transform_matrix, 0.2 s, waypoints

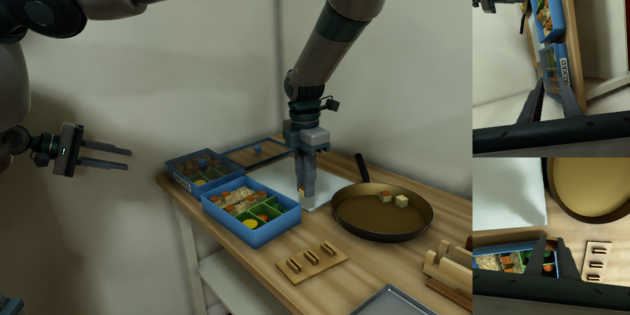R 293 -616 87, 0 0 -100, -90 -43 0, 21. L 375 -139 158, 42 -79 -44, -25 37 -89, 30. Base. Camera -441 -532 512, 91 10 -41, 7 -99 -9
right matrix: 0.433 -0.902 -0.001 0.293 -0.902 -0.433 -0.004 -0.616 0.004 0.003 -1.000 0.087; gripper: 0.021
left matrix: -0.873 -0.248 0.421 0.375 -0.487 0.371 -0.791 -0.139 0.040 -0.895 -0.445 0.158; gripper: 0.030
base: 0.000 0.000 0.000

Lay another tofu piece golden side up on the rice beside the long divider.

right matrix: 0.535 -0.845 -0.005 0.299 -0.845 -0.535 -0.002 -0.544 -0.001 0.005 -1.000 0.098
left matrix: -0.873 -0.248 0.420 0.375 -0.487 0.371 -0.791 -0.139 0.040 -0.895 -0.445 0.157
